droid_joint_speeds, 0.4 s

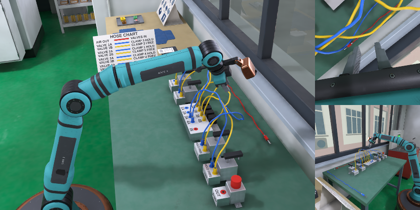R joints -29 15 67 16 71 18, 770 455 273, 26 44 -86, -22 89 39, 30. Base. Camera 939 -778 1001, -31 77 -55, 94 34 -7

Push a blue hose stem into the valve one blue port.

[-0.15, 0.58, -0.82, 0.06, 0.61, 1.08, 0.69, 0.000, 0.000, 0.000]
